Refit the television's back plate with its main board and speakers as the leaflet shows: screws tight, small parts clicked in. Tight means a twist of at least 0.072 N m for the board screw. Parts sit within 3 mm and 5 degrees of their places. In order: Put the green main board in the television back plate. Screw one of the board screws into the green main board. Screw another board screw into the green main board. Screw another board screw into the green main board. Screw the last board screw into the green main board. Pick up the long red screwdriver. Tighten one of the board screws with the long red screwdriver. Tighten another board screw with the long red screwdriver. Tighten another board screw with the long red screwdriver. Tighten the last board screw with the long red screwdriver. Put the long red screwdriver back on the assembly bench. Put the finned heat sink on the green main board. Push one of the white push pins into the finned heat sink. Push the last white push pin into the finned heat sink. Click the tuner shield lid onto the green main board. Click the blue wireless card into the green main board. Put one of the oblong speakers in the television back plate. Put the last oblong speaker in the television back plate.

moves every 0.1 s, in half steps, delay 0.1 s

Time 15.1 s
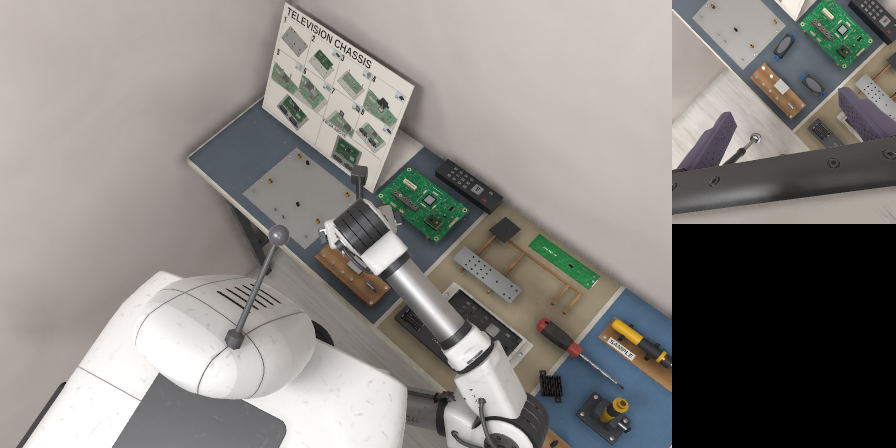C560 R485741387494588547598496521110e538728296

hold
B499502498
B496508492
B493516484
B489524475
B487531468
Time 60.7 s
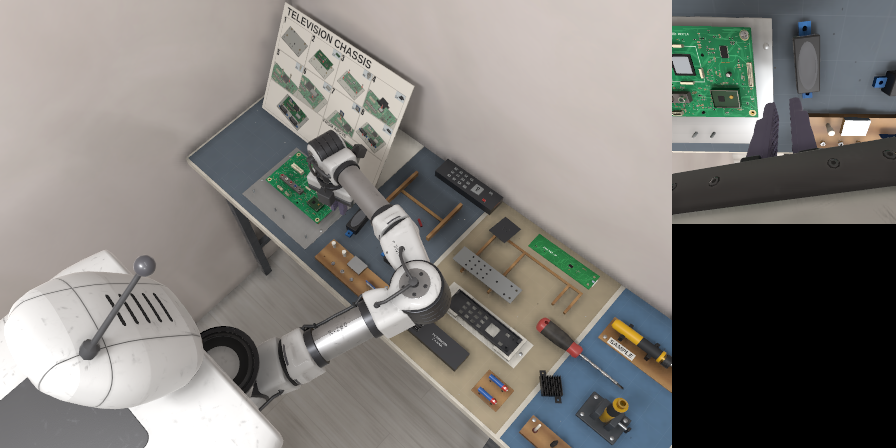C560 R469802432500600499591500458014e509736353

R493500467500376500500
R495500466500378500500e509508475
R495502466500378500500e508508477
R494502465499378502500
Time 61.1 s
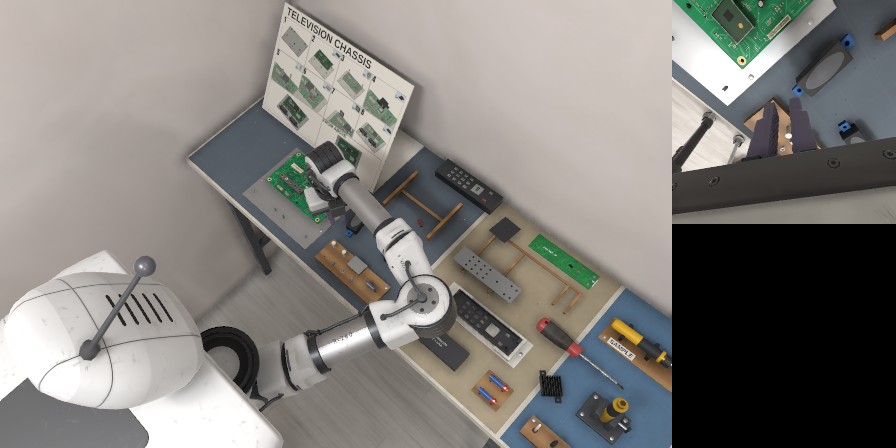C560 R468802425500600499592501540014e512739348

R493502462499376502500
R494504461500376500500
R494504458500378500500
R493508455500378500500
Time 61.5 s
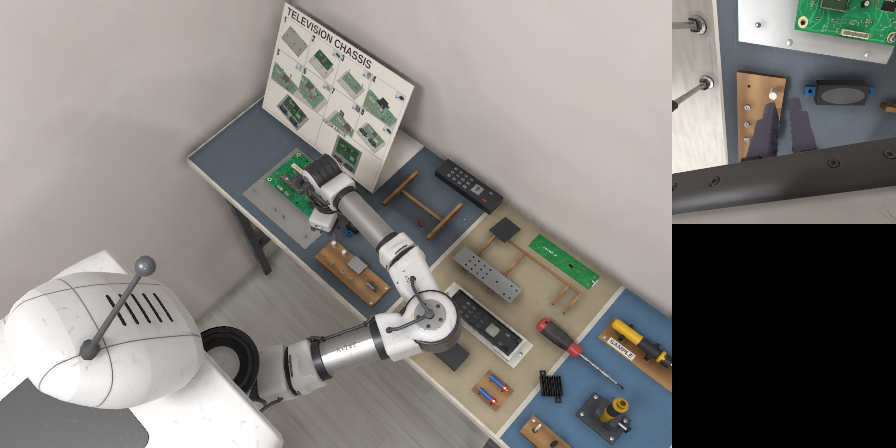C560 R466802417499600499530501595014e514743342

R491512451499378502500
R491518451499386502500
R491524454500398500500
R495530466500426500500
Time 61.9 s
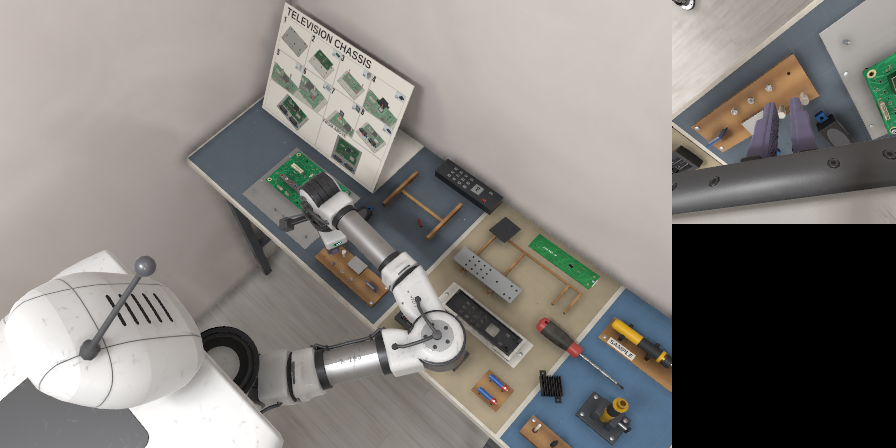C560 R465805408499600499453500588014e516748335

R497532479500454500500
R498522492500480500500
hold
hold
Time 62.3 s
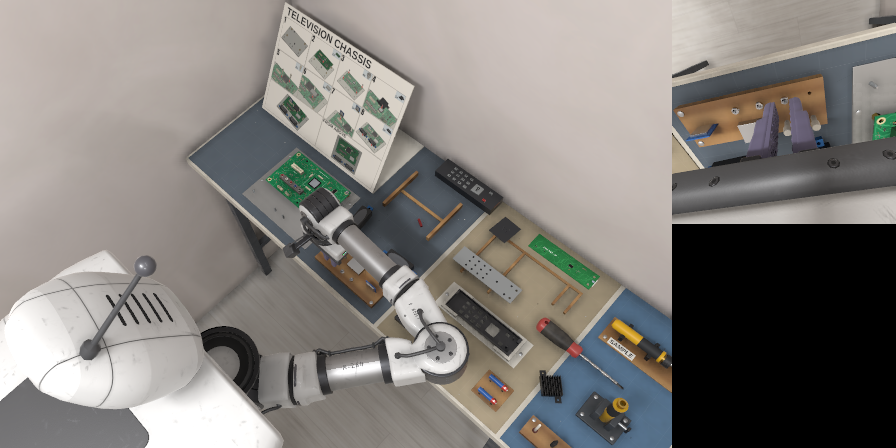C560 R464810404499600499429500571014e517752331

R500500500
hold
R500506500
R500518500
R500526500
R500526500
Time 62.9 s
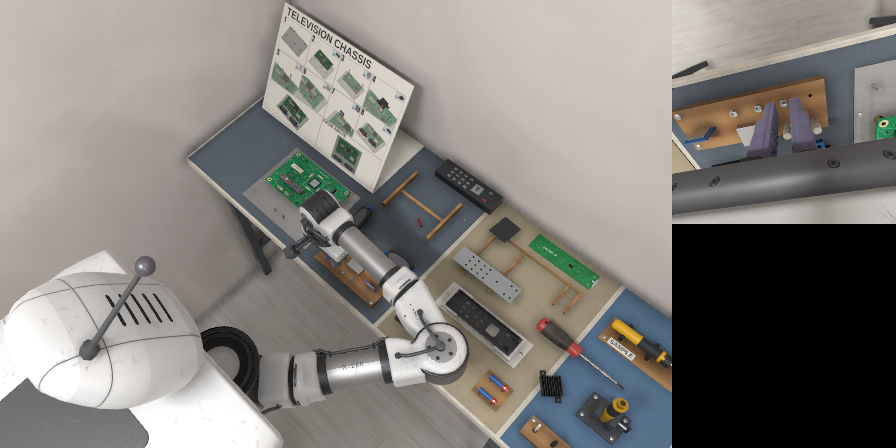C560 R464811404499600499429500571014e517753331

R500516500e500514500
R500508500e501510503
Re500506500
hold
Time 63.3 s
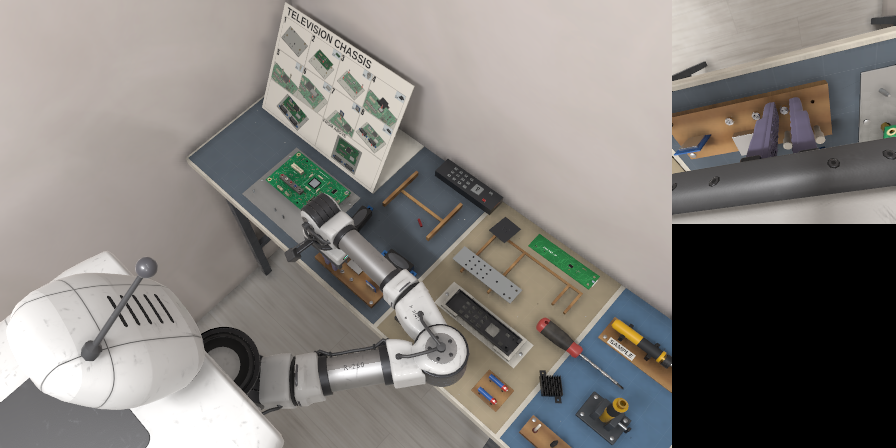C560 R464815404499600499429500571014e517755331

R498502499498500499486
R500498500
R500500500
hold
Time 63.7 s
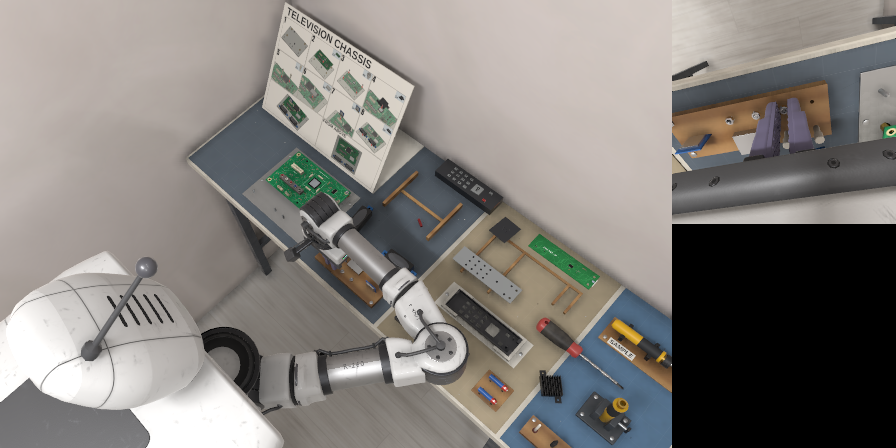C560 R464815404500600499429501571009e517755332

hold
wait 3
R498482503500498500500
R494462510500496500500
R481450530500488500500
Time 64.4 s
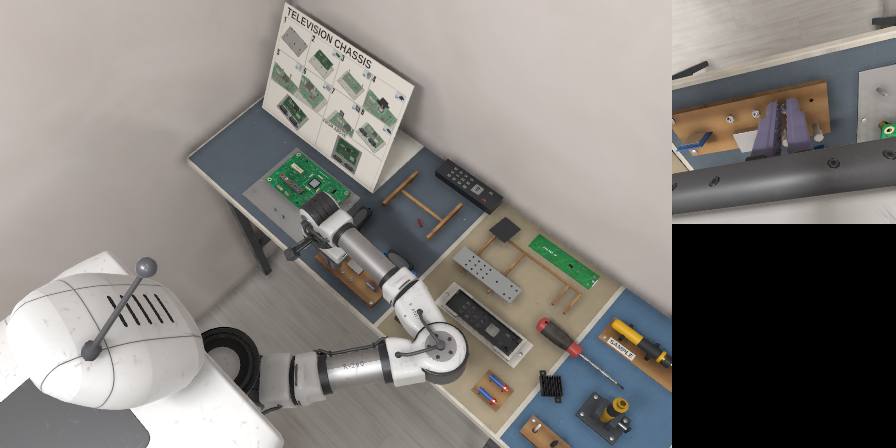C560 R464813404500600499429501570008e517755332

R467452552500480500500
R451460573500470500500
R443470587500462500500
R437480592502452501500
